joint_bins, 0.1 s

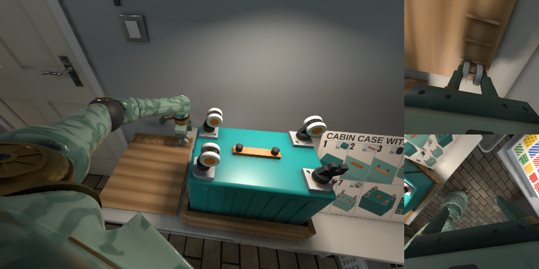R joints 117 -23 67 96 -2 159 29, 415 -390 501, 0 0 -100, 0 -100 0, 110. L joints 65 52 -76 60 102 -81 -28, 524 461 32, 0 0 -100, 86 52 0, 37. Torso joints 305. Base. Head 38 45. Camera 143 50 623, 56 43 -71, 61 -79 0

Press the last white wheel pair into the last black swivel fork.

128 128 128 128 128 128 128 255 128 128 128 128 128 128 128 0 128 128 128 128 128 128
